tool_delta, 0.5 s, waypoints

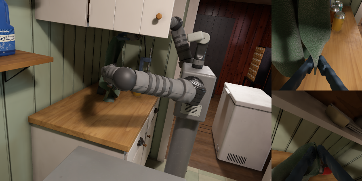R -98 84 1335, -73 29 62, 32 -66 68, 4. L -91 419 1267, 10 59 80, 97 13 -22, 3. Camera 579, 4 32 95, 99 -14 0

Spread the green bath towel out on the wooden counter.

R501484531512494562502 L499452415522487526497
